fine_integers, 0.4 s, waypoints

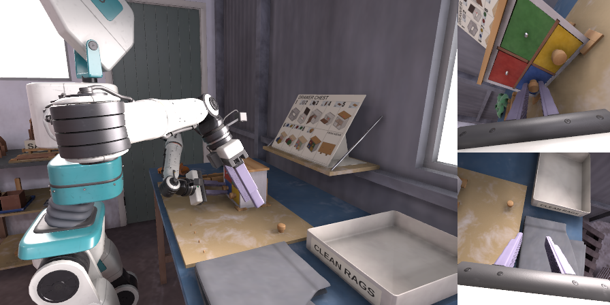R 451 -363 183, 45 -14 -88, 0 -99 15, 55. L 523 61 53, 91 33 -27, 0 -63 -78, 24. Base. Camera 168 -932 448, 35 91 -22, 93 -36 0
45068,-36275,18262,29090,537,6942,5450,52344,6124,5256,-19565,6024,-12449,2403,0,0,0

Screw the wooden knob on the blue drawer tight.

45060,-36288,18229,29093,536,6937,5450,52467,6059,5253,-19519,6062,-12447,4003,-4,0,0
